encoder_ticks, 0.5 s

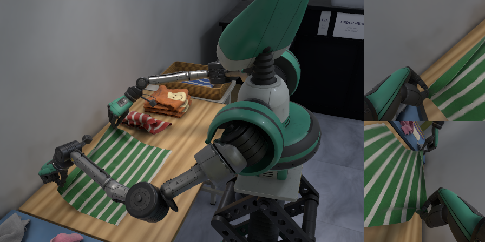R joints 68 37 -69 66 94 -41 -62, 664 -160 103, 37 0 -93, 35 93 14, 0, tips 16 42 122, 16 56 124, 7 45 63, -10 43 56, -22 42 51. L joints 56 33 -45 70 44 -60 15, 664 234 104, 1 -1 -100, -99 14 -1, 0, tips 15 -42 123, 16 -55 125, 7 -45 63, -11 -43 56, -22 -41 51. Torso joints 281. Base. Camera -95 968 978, 31 -78 -55, -93 -35 -3
2817,2471,1268,2795,3121,1582,1337,0,16,42,122,16,56,124,7,45,63,-10,43,56,-22,42,51,2689,2426,1538,2844,2548,1363,2222,0,15,-42,123,16,-55,125,7,-45,63,-11,-43,56,-22,-41,51,281,0,0,2048

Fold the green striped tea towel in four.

2780,2582,1253,2989,3038,1658,1446,0,20,71,107,22,27,108,7,44,63,-10,44,56,-21,42,51,2644,2499,1538,2979,2549,1335,2285,0,20,-71,107,23,-23,107,6,-45,63,-11,-43,56,-22,-41,51,281,0,0,2048
